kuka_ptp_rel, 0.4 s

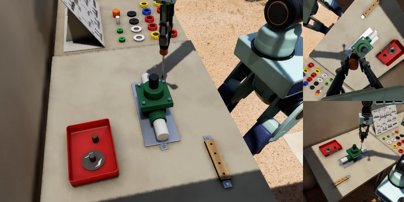R joints 82 37 96 110 -38 77 -113, 419 -73 283, 1 0 -100, 66 75 0, 31. Torso joints 346. Base. Camera 726 516 717, -27 -62 -74, -92 40 1

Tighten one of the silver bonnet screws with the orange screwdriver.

PTP_REL {A1 -0.40, A2 0.43, A3 -0.61, A4 0.41, A5 -0.19, A6 -0.30, A7 -0.22}
GRIP(0.0)
